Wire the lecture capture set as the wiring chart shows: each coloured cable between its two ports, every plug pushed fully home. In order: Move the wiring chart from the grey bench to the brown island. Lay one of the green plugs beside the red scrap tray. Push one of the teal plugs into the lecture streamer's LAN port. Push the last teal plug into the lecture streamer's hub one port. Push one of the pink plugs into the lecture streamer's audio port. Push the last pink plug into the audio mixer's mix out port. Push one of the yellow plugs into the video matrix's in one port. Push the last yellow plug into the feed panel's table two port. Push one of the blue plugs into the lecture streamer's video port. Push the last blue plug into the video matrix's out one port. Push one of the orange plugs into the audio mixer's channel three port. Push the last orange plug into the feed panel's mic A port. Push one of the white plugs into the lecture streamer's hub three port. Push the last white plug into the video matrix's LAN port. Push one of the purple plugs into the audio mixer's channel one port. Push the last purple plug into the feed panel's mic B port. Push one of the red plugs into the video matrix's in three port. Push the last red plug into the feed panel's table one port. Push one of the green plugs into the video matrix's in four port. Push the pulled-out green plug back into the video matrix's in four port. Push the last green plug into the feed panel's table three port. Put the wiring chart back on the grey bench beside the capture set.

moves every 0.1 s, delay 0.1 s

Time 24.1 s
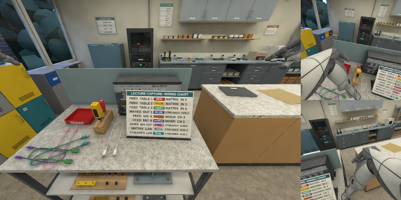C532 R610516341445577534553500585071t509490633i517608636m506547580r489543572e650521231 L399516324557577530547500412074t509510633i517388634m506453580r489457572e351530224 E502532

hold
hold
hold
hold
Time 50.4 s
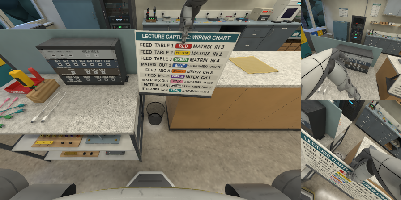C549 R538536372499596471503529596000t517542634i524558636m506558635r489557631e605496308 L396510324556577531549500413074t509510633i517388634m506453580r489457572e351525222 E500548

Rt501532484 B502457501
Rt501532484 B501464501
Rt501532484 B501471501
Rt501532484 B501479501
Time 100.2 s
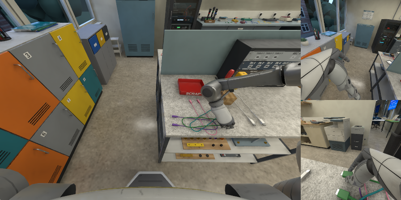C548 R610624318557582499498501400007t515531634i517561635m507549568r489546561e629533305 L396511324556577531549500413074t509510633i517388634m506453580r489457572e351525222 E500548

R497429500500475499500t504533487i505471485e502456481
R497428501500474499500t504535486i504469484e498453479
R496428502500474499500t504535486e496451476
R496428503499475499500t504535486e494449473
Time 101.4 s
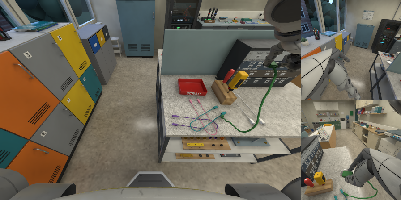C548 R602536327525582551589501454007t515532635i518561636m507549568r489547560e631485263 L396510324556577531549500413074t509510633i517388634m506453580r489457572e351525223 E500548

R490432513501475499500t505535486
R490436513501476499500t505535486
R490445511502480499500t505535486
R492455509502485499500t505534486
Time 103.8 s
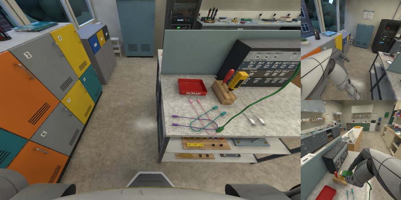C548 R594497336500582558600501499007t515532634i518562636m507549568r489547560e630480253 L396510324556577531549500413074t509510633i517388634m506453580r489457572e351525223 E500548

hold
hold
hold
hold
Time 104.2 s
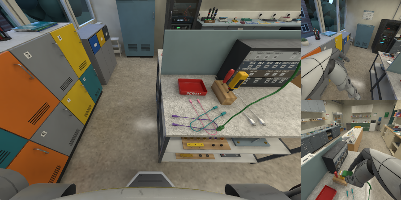C548 R594497336500582558600501499007t515532634i518562636m507549568r489547560e630480253 L396510324556577531549500413074t509510633i517388634m506453580r489457572e351525223 E500548

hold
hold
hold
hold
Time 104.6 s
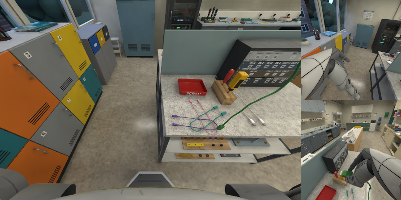C548 R594497336500582558600501499007t515532634i518562636m507549568r489547560e630480253 L396510324556577531549500413074t509510633i517388634m506453580r489457572e351525223 E500548

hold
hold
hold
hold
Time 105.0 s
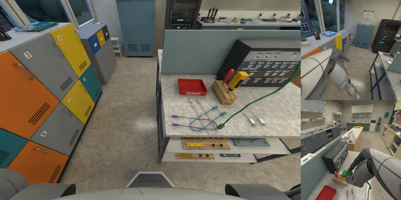C548 R594497336500582558600501499007t515532634i518562636m507549568r489547560e630480253 L396510324556577531549500413074t509510633i517388634m506453580r489457572e351525223 E500548

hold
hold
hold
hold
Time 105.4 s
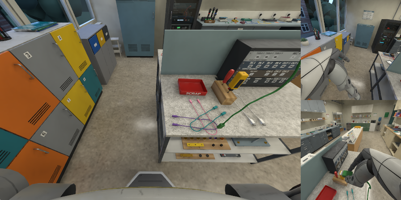C548 R594497336500582558600501499007t515532634i518562636m507549568r489547560e630480253 L396510324556577531549500413074t509510633i517388634m506453580r489457572e351525223 E500548

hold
Rt503516496i502483493
hold
hold
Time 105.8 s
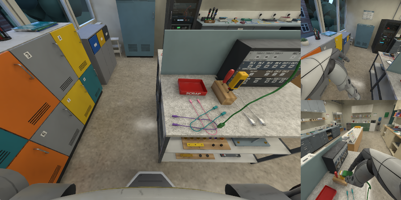C548 R594497336500582558600501499008t515531635i517562635m507549568r489547560e630480253 L396510324556577531549500413074t509510633i517388634m506453580r489457572e351525223 E500548

hold
hold
hold
hold
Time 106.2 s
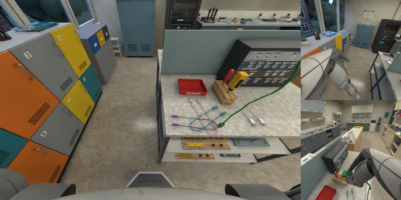C548 R594497336500582558600501499008t515531635i517561635m507549568r489547560e630480253 L396510324556577531549500413074t509510633i517388634m506453580r489457572e351525223 E500548

hold
hold
hold
hold
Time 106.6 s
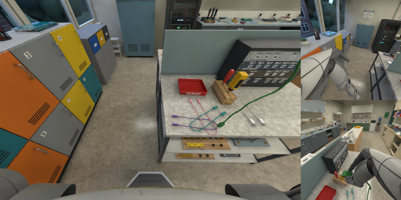C548 R594497336500582558600501499008t515531635i517561635m507549568r489547560e630480253 L396510324556577531549500413074t509510633i517388634m506453580r489457572e351525223 E500548

hold
hold
hold
hold
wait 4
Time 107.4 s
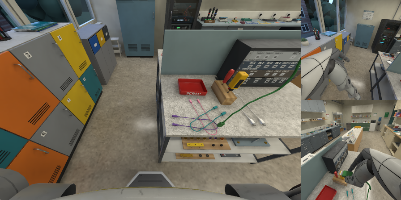C548 R594497336500582558600501499008t515531635i517561635m507549568r489547560e630480253 L396510324556577531549500413074t509510633i517388634m506453580r489457572e351525223 E500548

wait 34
R493499502
R486498507
R480498511
R477497513499499500500t503518495i503485494
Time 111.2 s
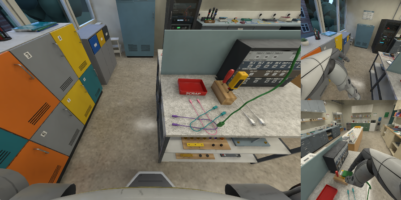C548 R589496339500582557600501499008t515531635i517561635m507549568r489547560e625477256 L396510324556577531549500413074t509510633i517388634m506453580r489457572e351525224 E500548

R476497513499498500500t503520495i503483494
R475497513t503523493i504480492
R471496516500498500500t503526492i504477490e474484516
R466496519500498500500t504527490i504473487e469483519
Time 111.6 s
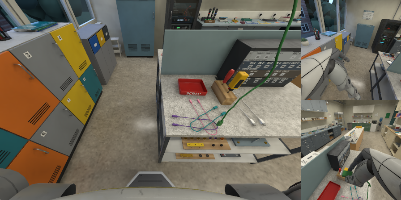C548 R580495344499583556600500500007t515532635i520562636m507549568r489547560e620472261 L396510324556577531549500413074t509510633i517388634m506453580r489457572e351525223 E500548

R461495521500498500500t504530488i504470485e466484522
R461495522500497500500t505534486i507468483e467487523
R467496519500497501500t505533487e471490520
R474497515500498501500t504533487
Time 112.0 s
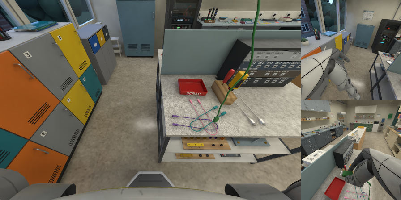C548 R564493354498583556600500504006t516532634i517562635m507549568r489547560e606465270 L396510324556577531549500413074t509510633i517388634m506453580r489457572e352525223 E500548

R479497512500498501500t504533487i506469484
R481500510500498500500t504533487i506468484
R482518510t504533487
R484539511t504530489i505471486
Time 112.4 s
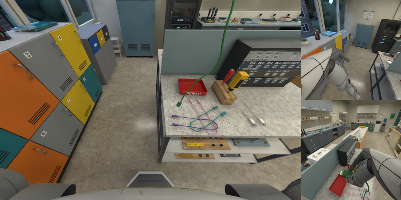C548 R553496360497584555600500506007t515532635i518561636m507549568r489547560e596463278 L397510324556577531549500413074t509510633i517388634m506453580r489457572e351525223 E500548

R490554516t503522493i503478491m500500499r500500499e493510523
R496558523500501501500t503523493e493513526
R499550537t503526491i503475488e487516533
R498537552t504529490i502472486e480518539
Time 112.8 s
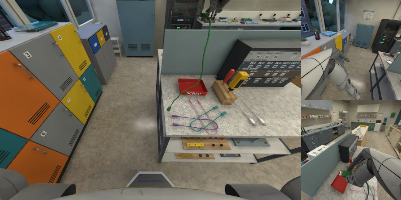C548 R550518371497584555600500505007t515532635i521561636m507549567r489547560e592468289 L397510324556577531549500413074t509510633i517388634m506453580r489457572e351525223 E500548

R496526562500501500500t505532488i503469484m500500501e473520542
R495521566500501500500t505534486i505468483r500500501e469524542
R495520567t505534486i506469484e467528541
R497523565501501500500t505534486
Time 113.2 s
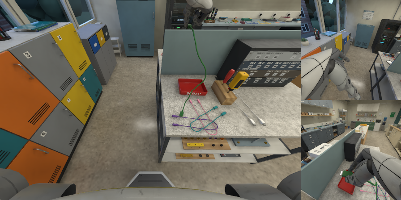C548 R548529398498585553600501503007t515532635i517561635m507549568r489547560e580478306 L397510324556577531549500413074t509510633i517388634m506453580r489457572e352525223 E500548

R498530560502501500500t505534487
R498539555t505534487
R498550543502501500500t505534487
R498559530502502500500t505534487
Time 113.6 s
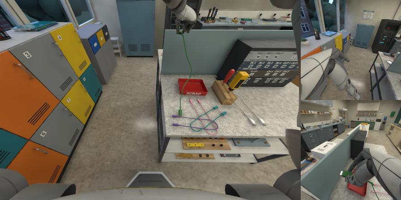C548 R547542419499585553600501502007t515532635i518561635m507549568r489547560e571490318 L397510324556577531549500413074t509510633i517388634m506453580r489457572e352525223 E500548

R499565519502503500500t505534487
R500568512502503500500t505534487
R500569507501503500500t505534487
R500569506501503501500t505534487
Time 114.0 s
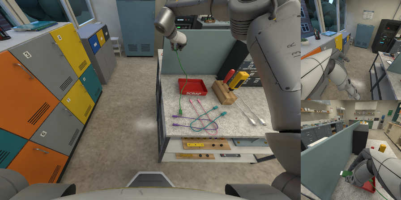C548 R546570427501584554600500497007t515532635i518561635m507549568r489547560e564507328 L397510324556577531549500413074t509510633i517388634m506453580r489457572e352525223 E500548

R501570505501503500500t505534487
R500571505500503500500t505534487
R499570506500503500500t505534487
R499567507t505534487
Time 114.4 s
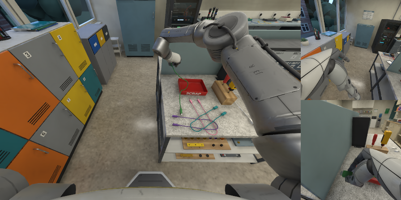C548 R546600430503584554600501493007t515532635i518561635m507549568r489547560e559525334 L397510324556577531549500413074t509510633i517388634m506453580r489457572e352525223 E500548

R500560507501502500500t505534487
R501549508501502500500t506534487
R500537508t506534487
R500526507t506534487
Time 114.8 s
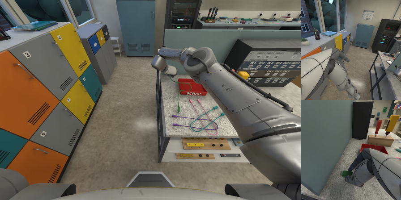C549 R545624434505584554599501490007t515532635i518561635m507549568r489547560e550548336 L397510324556577531549500413074t509510633i517388634m506453580r489457572e352525222 E500548

R500518505t506534487
R501512503t506534487
R501505500t506534487
R502500498501501500500t506534487
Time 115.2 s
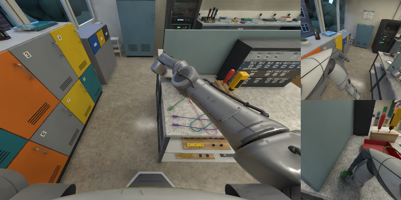C549 R545632437505584554599501490007t515532635i518561635m507549568r489547560e539566332 L397510324556577531549500413074t509510633i517388634m506453580r489457572e352525223 E500548

Rt505531488i505472486
Rt505526491i504476489r500500499
Rt505524492i504477490m500500499
Rt504516495i503485494
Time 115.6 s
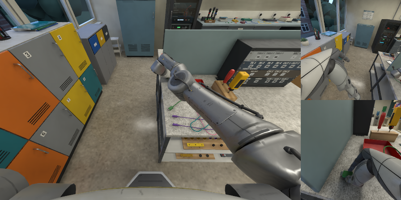C548 R545632437505584554599501489007t515532635i517561635m507549568r489547560e537568331 L397510324556577531549500413074t509510633i517388634m506453580r489457572e352525223 E500548

hold
hold
Ri502484494
hold
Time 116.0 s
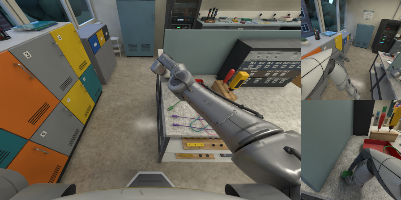C548 R545632437505584554599501489007t515532634i518562636m507549567r489547559e537568331 L397510324556577531549500413074t509510633i517388634m506453580r489457572e352525223 E500548

hold
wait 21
Rt503514497i503485495m500500501r500500501
Rt501507499i501493498r500500501
Rt500500499i499500500m500500499r500500499
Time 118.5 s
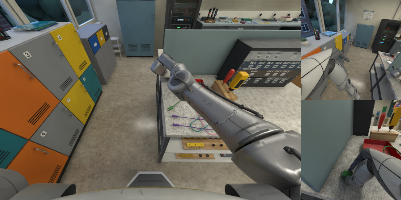C548 R545632437505584554599501489008t515531635i518562636m507549567r489547560e537568331 L397510324556577531549500413074t509510633i517388634m506453580r489457572e352525223 E500548

Rt500500499i499501500m500500499r500500499
Rt500500499i500501500
Rt500499500
Rt500499500i500502499
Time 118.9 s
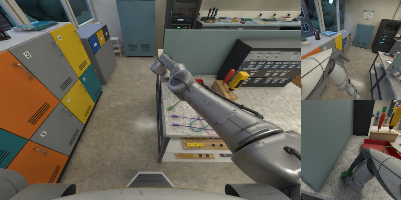C548 R545632437505584554599501489010t515529634i517564636m507549567r489547559e537568331 L397510324556577531549500413074t509510633i517388634m506453580r489457572e352525223 E500548

Rt499495500i499507499m500500502r500499502
Rt499494500i499512499m500500505r500497506
Rt499496500i499509500m499499509r500497508
Rt500500501i500504500m499499505r500497507
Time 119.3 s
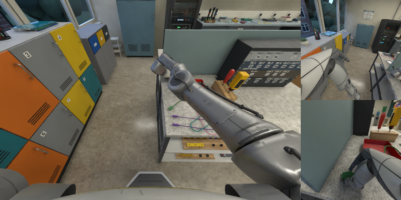C548 R545632437505584554599501489020t514524634i516573635m507548570r489545563e537568331 L397510324556577531549500413074t509510633i517388634m506453580r489457572e352525223 E500548

Rt500502500m500497505r500499506
Rt500503500m500499504
R502493494500499500500m500499504
R503485488r500500501
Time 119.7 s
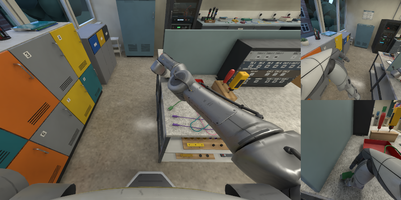C548 R545632437505584554599501489018t514526634i516575635m507546577r489543570e540565332 L397510324556577531549500413074t509510633i517388634m506453580r489457572e352525223 E500548

R506479484t500501500m500501502
R505479484500499501500
R508472481500496500500
R513462474500493500500m500501501e537438499
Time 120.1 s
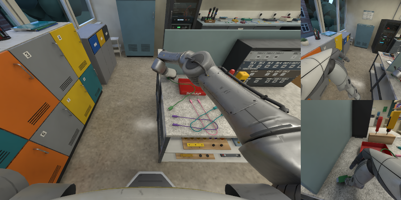C548 R546624432504583556600501491017t515527634i516575635m507546579r489543571e555544336 L397510324556577531549500413074t509510633i517388634m506453580r489457572e352525223 E500548

R519454468500490500500e544430492
R525451463500488501500
R530450461501487501500
R534450460501487500500
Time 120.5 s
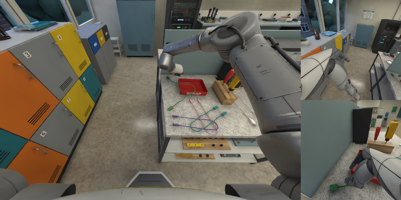C549 R552609421497582557600500504018t515527634i516575635m507547580r489543571e570521332 L397510324556577531549500413074t509510633i517388634m506453580r489457572e352525222 E500548

R536453459500488500500
R538455459500487500500
R540458458501487501500e566470453
R542460457501487501500e570480446
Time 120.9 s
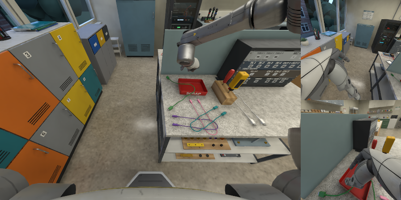C548 R565589404486581558597500523018t515527634i516575635m507547580r489543571e593499317 L397510324556577531549500413074t509510633i517388634m506453580r489457572e352525223 E500548

R544463456501487501500e568488439
R545466456501487501500e571502433
R545469455501487501500e568512427
R547472455501487501500e564522420
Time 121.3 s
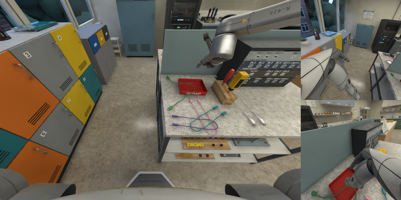C548 R581574387475579556591501540018t515527634i516575635m507547580r489543571e621494292 L397510324556577531549500413074t509510633i517388634m506453580r489457572e351525223 E500548

R548477453501487501500e559537415
R550480453502486501500
R550485453502486501500
R548490455502487501500
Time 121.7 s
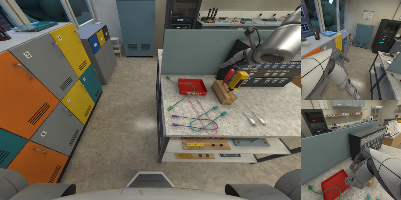C548 R600564368464578552582500557018t515527634i516575635m507547580r489543571e645507257 L396510324556577531549500413074t509510633i517388634m506453580r489457572e351525223 E500548

R543495459501489501500
R537499465501493501500
R528501473500496501500
R515502485500498501500
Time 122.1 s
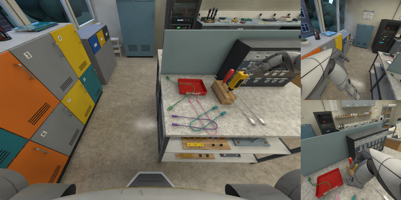C548 R617561351456576547573500568018t515527634i516575635m507547580r489543571e652528228 L396510324556577531549500413074t509510633i517388634m506453580r489457572e351525224 E500548

hold
hold
hold
hold
